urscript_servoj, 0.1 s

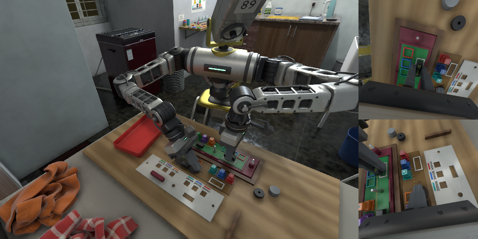R joints 80 24 -83 93 89 -56 -15, 473 59 35, 12 61 -79, 99 -17 2, 0. L joints 103 43 -99 113 99 -86 -31, 397 148 59, 0 0 -100, 98 -18 0, 14. Torso joints 278. Base. Camera 828 184 508, -71 -37 -60, -44 90 -3
servoj([1.4011, 0.4258, -1.4572, 1.6286, 1.5620, -0.9723, -0.2543]) # right
rq_move(255) # right
servoj([1.7986, 0.7458, -1.7252, 1.9668, 1.7241, -1.5063, -0.5465]) # left
rq_move(223) # left
set_torso([0.278])
set_base([0.000, 0.000, 0.0000])

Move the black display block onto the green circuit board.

servoj([1.3862, 0.4120, -1.4809, 1.6049, 1.5543, -0.9831, -0.2582]) # right
rq_move(254) # right
servoj([1.7975, 0.7423, -1.7247, 1.9569, 1.7266, -1.5077, -0.5531]) # left
rq_move(255) # left
set_torso([0.277])
set_base([0.000, 0.000, 0.0001])
